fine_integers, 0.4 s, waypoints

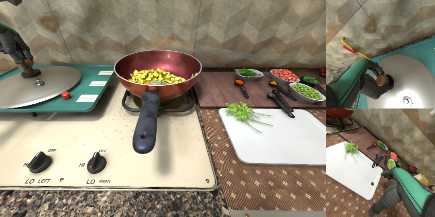R 390 -451 105, 0 0 -100, 100 0 0, 96, tips 15 -12 123, 21 106 124, 4 106 125, -13 107 122, -28 104 102. L 647 448 135, 0 1 -100, -91 -41 0, 30, tips 20 -25 124, 24 -69 125, 5 -70 125, -10 -43 56, -22 -42 51. Base. Head 0 24. Camera 216 0 306, 76 0 -65, 0 -100 0
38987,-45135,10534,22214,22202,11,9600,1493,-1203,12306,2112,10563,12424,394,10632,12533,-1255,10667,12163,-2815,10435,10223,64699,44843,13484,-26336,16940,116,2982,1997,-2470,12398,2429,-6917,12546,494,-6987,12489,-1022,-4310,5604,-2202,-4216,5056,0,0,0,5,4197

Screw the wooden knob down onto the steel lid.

39038,-45113,10529,22216,22204,0,9600,1492,-1200,12307,2112,10562,12425,393,10631,12533,-1256,10666,12164,-2815,10434,10224,64729,44839,13436,-26373,16882,130,1496,1400,-6170,10797,2126,-4797,11845,524,-4930,11635,-1059,-4256,5588,-2163,-4217,5044,0,-4,0,2,4197
